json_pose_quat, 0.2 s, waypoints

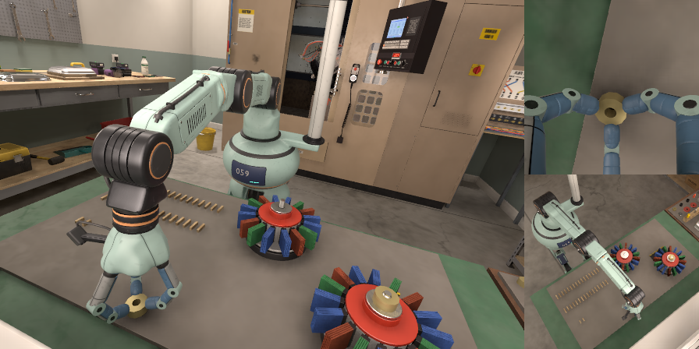R 708 76 824, 10 1 -100, -96 25 -9, 27, tips 0 -23 132, 19 10 133, -17 10 132. Base. Camera 939 325 1208, -88 -26 -40, -33 94 11
{"arm": {"position": [0.708, 0.076, 0.824], "rotation": [0.042, -0.612, 0.789, -0.026], "gripper": 0.027, "thumb": [0.000, -0.023, 0.132], "index": [0.019, 0.010, 0.133], "middle": [-0.017, 0.010, 0.132]}, "base": [0.000, 0.000, 0.000]}

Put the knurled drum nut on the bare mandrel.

{"arm": {"position": [0.664, 0.099, 0.850], "gripper": 0.013, "thumb": [0.000, -0.006, 0.120], "index": [-0.005, -0.002, 0.113], "middle": [0.005, -0.003, 0.114]}}
